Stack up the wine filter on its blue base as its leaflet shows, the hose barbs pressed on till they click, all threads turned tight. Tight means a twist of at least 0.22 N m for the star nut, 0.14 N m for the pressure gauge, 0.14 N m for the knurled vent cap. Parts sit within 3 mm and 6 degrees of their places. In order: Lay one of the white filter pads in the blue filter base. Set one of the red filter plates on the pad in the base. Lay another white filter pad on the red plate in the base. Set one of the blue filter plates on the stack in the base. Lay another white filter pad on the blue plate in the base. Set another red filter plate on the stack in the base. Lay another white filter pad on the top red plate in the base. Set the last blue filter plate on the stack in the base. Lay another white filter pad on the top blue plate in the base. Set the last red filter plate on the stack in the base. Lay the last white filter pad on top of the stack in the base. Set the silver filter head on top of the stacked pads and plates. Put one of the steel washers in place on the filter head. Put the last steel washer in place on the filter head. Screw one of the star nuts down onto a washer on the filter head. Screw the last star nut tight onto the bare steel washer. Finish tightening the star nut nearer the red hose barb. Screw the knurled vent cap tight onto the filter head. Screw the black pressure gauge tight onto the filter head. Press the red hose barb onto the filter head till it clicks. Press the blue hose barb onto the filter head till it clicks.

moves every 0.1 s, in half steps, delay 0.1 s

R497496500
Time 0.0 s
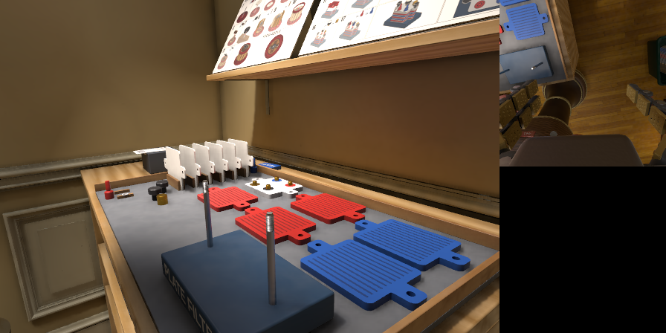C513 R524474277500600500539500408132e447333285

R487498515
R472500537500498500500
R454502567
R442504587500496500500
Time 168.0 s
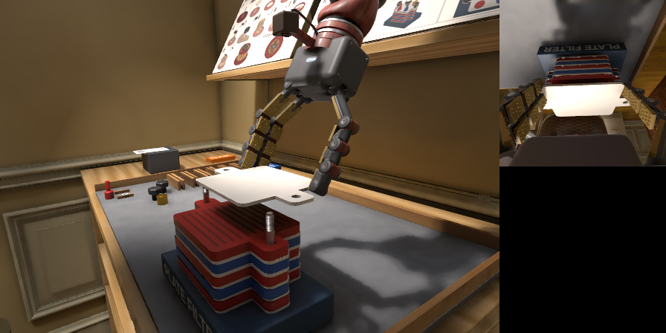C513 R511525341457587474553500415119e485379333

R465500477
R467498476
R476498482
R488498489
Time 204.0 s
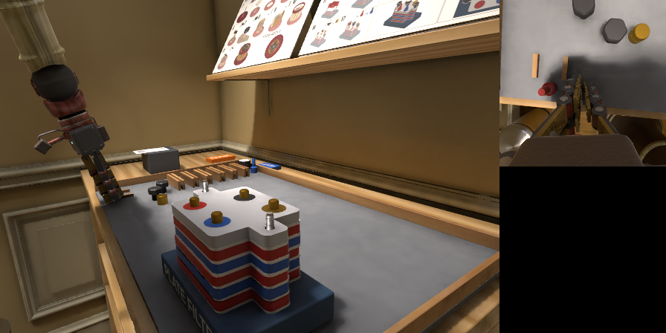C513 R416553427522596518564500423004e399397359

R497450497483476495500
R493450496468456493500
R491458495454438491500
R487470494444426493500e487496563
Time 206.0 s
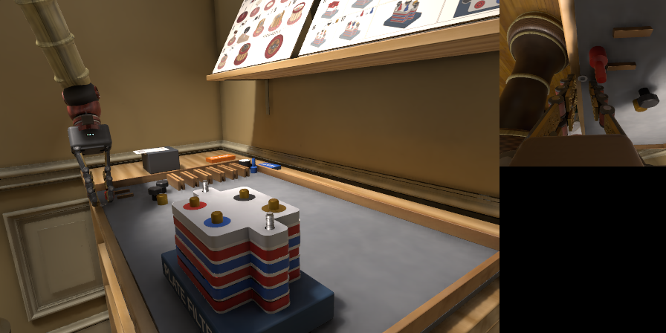C513 R410554425526587457585500552020e393411388

R498504496
R498502496
hold
hold
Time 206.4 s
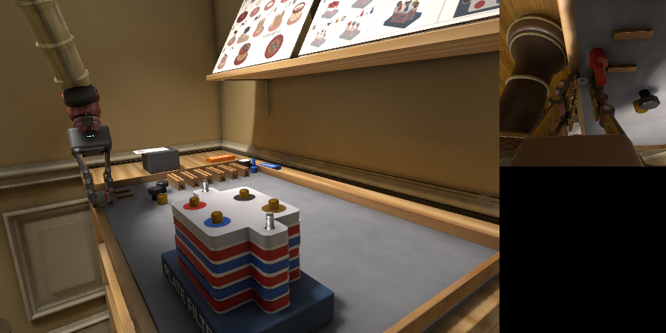C513 R410555424526587458585500552020e393412388

R500500497500498500492
hold
hold
hold
hold
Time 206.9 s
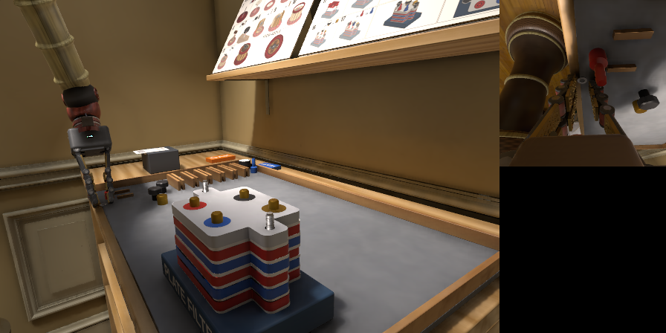C513 R410555425527586458585500553020e393412388

hold
R497500495
hold
R497496495
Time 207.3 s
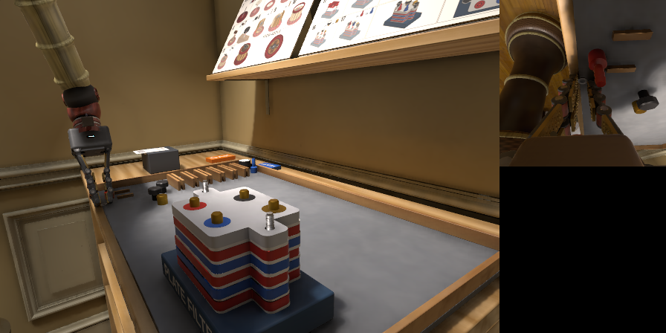C513 R410555425527587458585500553014e393412388

R500488494
R501480496
R500476497
R499480499
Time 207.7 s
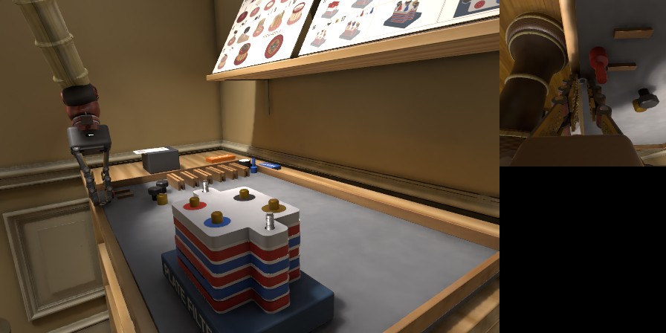C513 R410554424527587458585500553014e393411388

hold
hold
hold
R516488479
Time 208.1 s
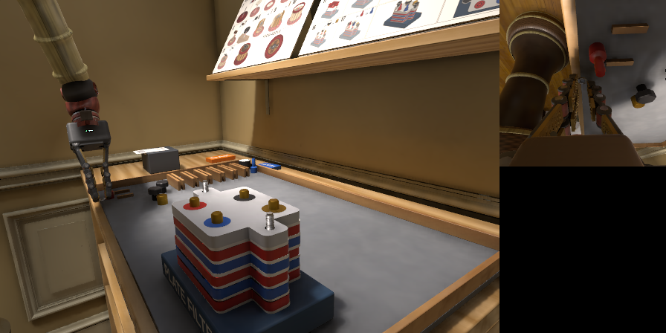C513 R410551425527587458585500553014e393409387

R534478461500498500500
R555468441500494500500
R564464434500492500500
R572462428500492500500
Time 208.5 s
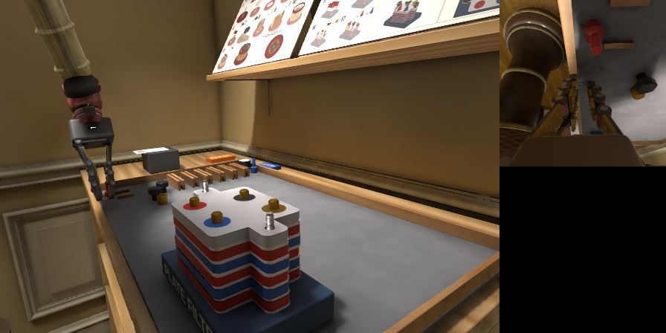C513 R416548418527587458584500555014e397403385

R572462428500494500500
R572462425500494500500
R572462425499492499500
R572460425499492499500e540462461
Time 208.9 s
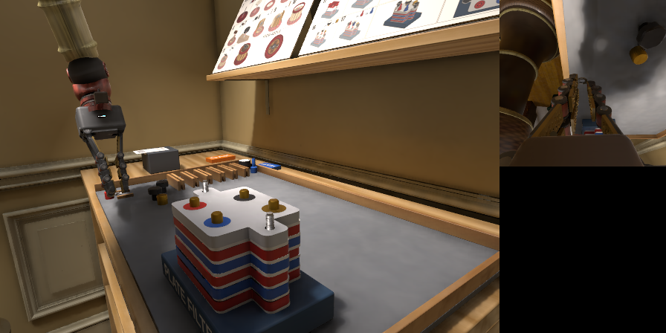C513 R431541403529587460581500559014e405391377

R572460428499492499500e538464457
R573462426499492499500
R573460426499492499500
R572462425499494499500
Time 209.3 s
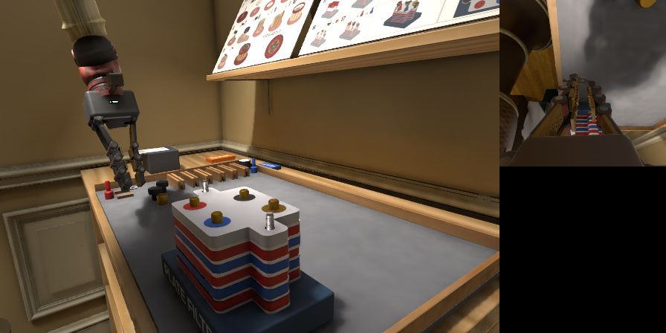C513 R446534388531587462577500563014e414381367

R572462428500494497500
R572462425500492497500
R573460426499492499500
R572460425499492499500
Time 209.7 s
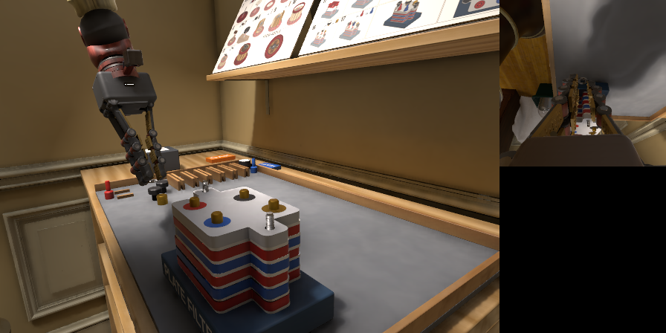C513 R463526371533587464574500568014e424370353

R574462429499492499500
R571462429500492497500
R565466435500494497500
R551476449499496499500
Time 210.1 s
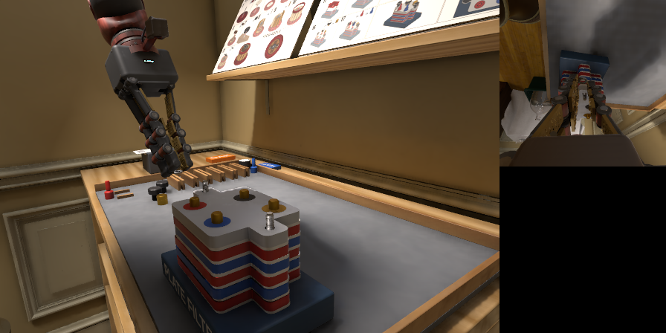C513 R477519356535587466570500572014e430363341

R533490465497496497500
R516496485
hold
hold
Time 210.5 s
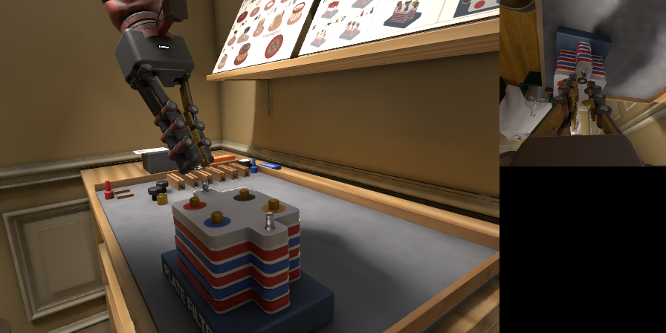C513 R483517350536587466568500573014e432362339

hold
R511504491
R519508485
R515508486
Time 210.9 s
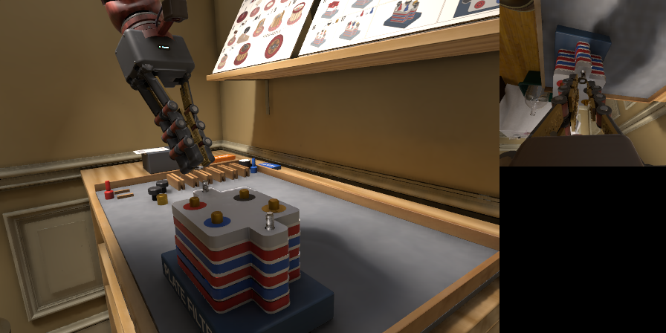C513 R484518350537586465568500573014e432363339

R505500494
hold
hold
hold
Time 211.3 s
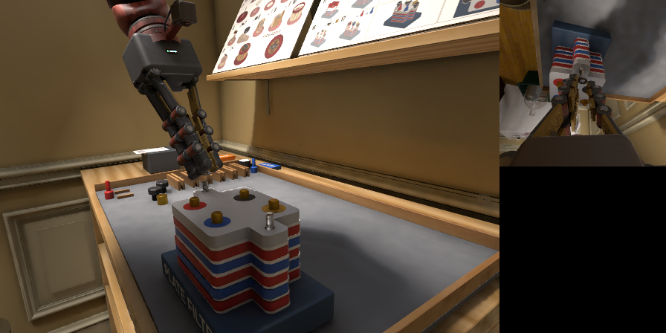C513 R486519348537586465568500573014e434364338

hold
hold
R498500496
R498502496
R498504496501500501500
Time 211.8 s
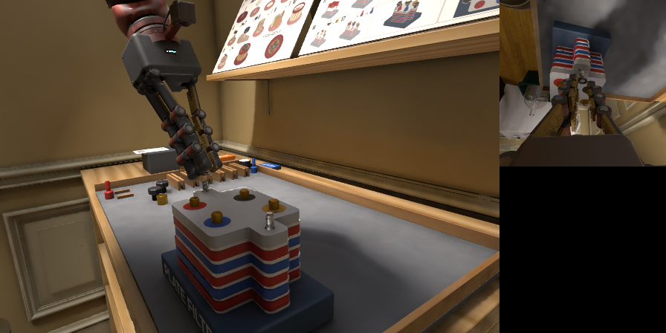C513 R486519348537586465568500573014e434364338

R498504496
R498504496
R498504496
R499504499
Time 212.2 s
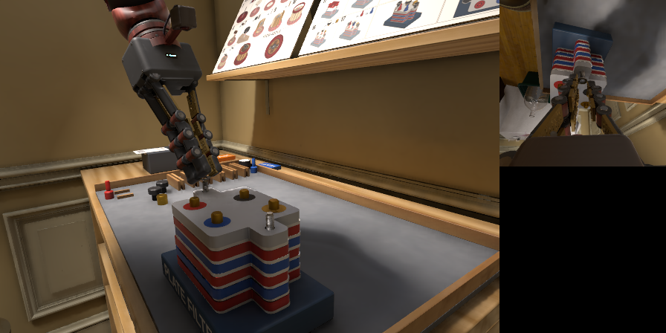C513 R486521348536587466568500573014e435365339

R499504499
R499504499
R500504497
hold
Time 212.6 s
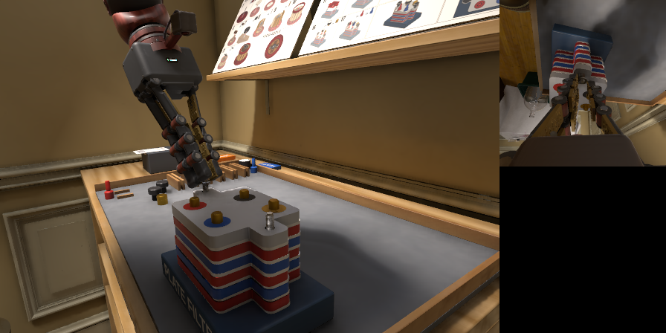C513 R486522348536587466568500573014e435366339

hold
hold
R497496497500500500508
hold
hold
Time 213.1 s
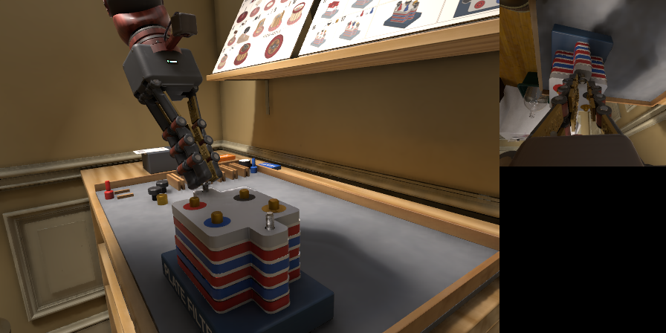C513 R486522348536587466568500573014e435366339

hold
hold
hold
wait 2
R500476497501500499504
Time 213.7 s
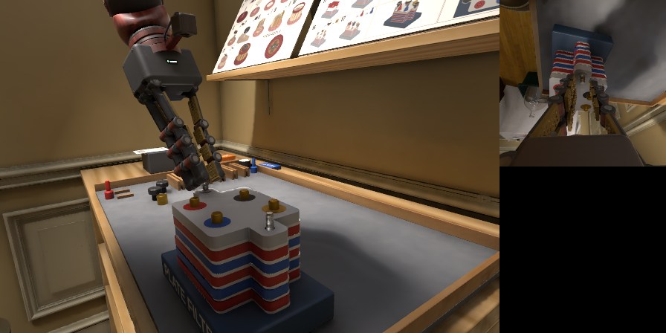C513 R486523348536587466568500573022e435366339

R497458503
R488464535506502502500
R476488567509504508500
R472504595513506512500
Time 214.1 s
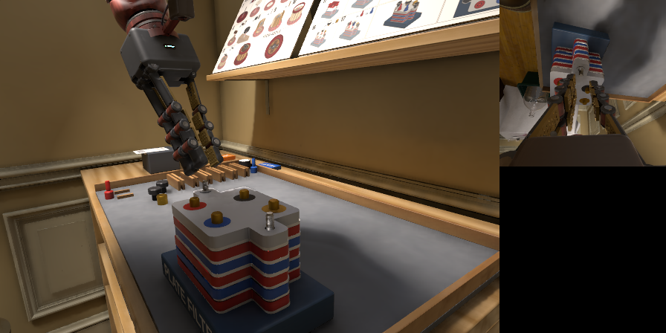C513 R485517351536587467569499573024e433362338

R468506605516506512500
R467506607516506512500
R465506603516506512500
R465508603516506512500
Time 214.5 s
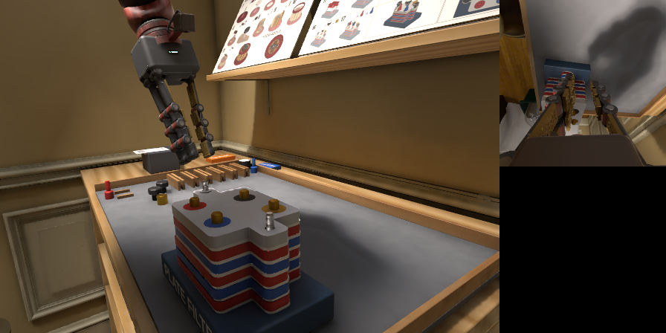C513 R478519375527593475572497569026e432363348

R465508603518504513500
R465510606518504513500
R465512606518506513500
R467516604516506512500
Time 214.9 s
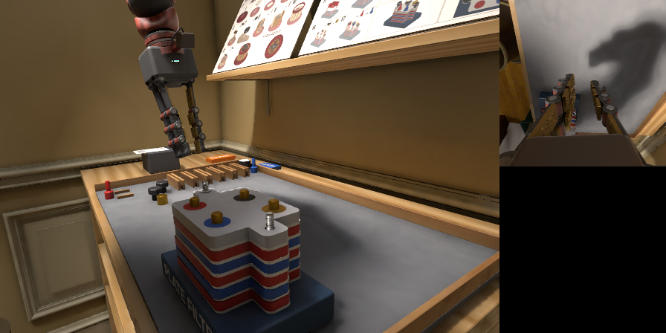C513 R472521394520597484574496567026e431365354

R467518604516506512500
R465520603518506513500
R465522603518506513500
R468524603516506515500
